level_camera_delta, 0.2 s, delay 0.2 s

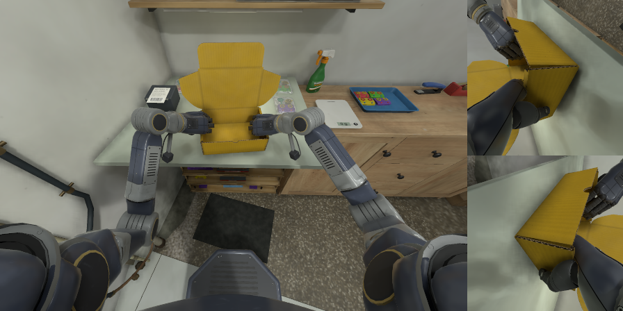R 115 479 491, 10 69 71, -99 13 1, 5, tips 15 44 122, 20 64 124, 5 64 124, -12 63 122, -28 64 109. L -140 455 472, -19 70 69, -98 -12 -14, 7, tips 16 -57 121, 21 -80 125, 4 -79 125, -12 -77 122, -28 -88 110. Base. Camera 506, 0 80 60, 100 0 0

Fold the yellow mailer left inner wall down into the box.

R504506502501501499495t504526486i500486495m499492497r500495498l500499500 L492497500502500499493t500485492i499514498m500513497r500505499l500499500 B500500500
